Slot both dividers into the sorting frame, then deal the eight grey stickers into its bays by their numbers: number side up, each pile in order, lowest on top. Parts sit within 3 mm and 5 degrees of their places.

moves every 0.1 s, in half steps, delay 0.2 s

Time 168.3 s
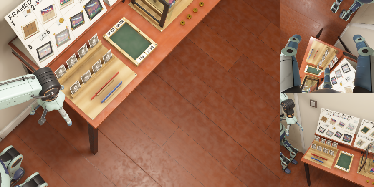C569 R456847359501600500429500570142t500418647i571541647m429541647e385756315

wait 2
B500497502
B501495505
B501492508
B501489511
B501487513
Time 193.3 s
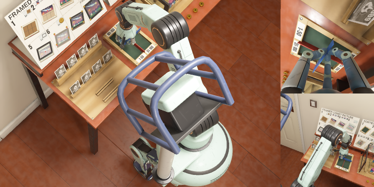C569 R524906463506600500425504566000t500492646i506505645m494505645e554784410

R497504502
R497508500498500501500
R499510498
R500510500
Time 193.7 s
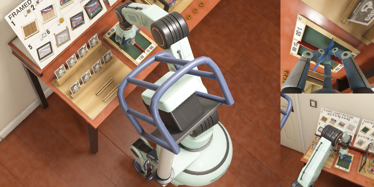C569 R523907463505600500425504566000t500492646i506505645m494505645e553784410

R500510500
R500510500
R500510500
R500510500
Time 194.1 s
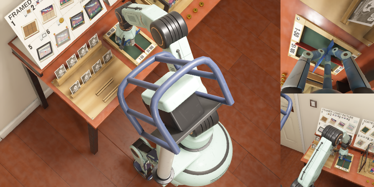C569 R523910463505600500425504566000t500492646i506505645m494505645e553785411

R500510500
R500510500
R500512500
R500512500
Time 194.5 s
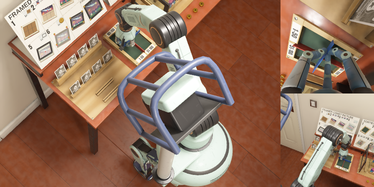C569 R523912463505600500425504566000t500492646i506505645m494505645e552787412

R500510500
R500506500
R500504500
hold
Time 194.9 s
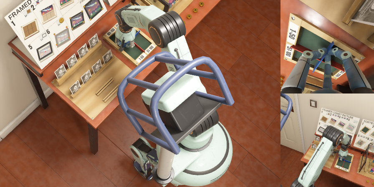C569 R523914463505600500425504566000t500492646i506505645m494505645e552788413

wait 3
Rt500514492i485490489m514490490
Rt500506497i493495496m507495496
Rt500499500i501500500m499500500
Rt500497500i502501500m498501500
Rt500496500i504502500m496502500
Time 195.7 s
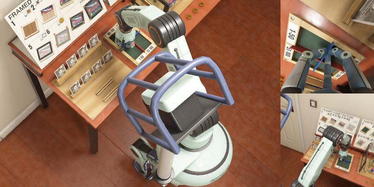C569 R523914463505600500425504566002t500490647i506506646m493506645e552788413

hold
hold
Rt500499499i502501500
Rt500498500i503501501m497501501
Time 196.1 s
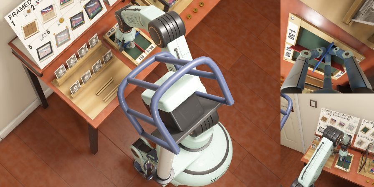C569 R523914463505600500425504566010t500486647i510507646m490507645e552788413

R500482500t500497500i504501501m496501501
R497456500499500498500
R492430496
R484414492
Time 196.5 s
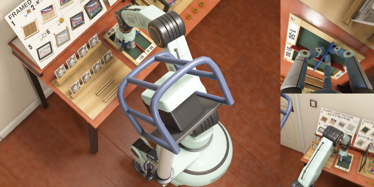C569 R523911463505600500425504566015t500484647i513508647m487508646e553786411

R476404488499500498500i501500500m499500500
R472404486496500498500
R460412483496500498500
R446424475495500496500
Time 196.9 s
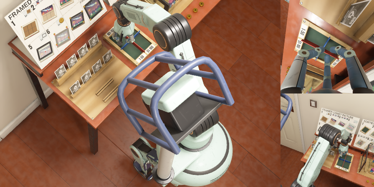C569 R519890461506600499425506566018t500483647i515508647m486508646e555778403

R430444467494500495500
R417466462494500495500
R410484457494500495500
R409496456494500495500
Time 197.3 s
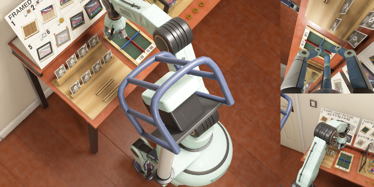C569 R507877455509600496425509566018t500483647i515508647m485508646e551777399

R408502457494500495500
R409504458492500496500
R409508456492500496500
R411516454495500496500
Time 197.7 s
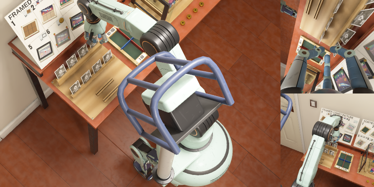C569 R484876445514599490426517565018t500483647i515509647m485508646e539785399

R412524456495500496500
R420530463495500496500
R438528471
R461520482497500500500
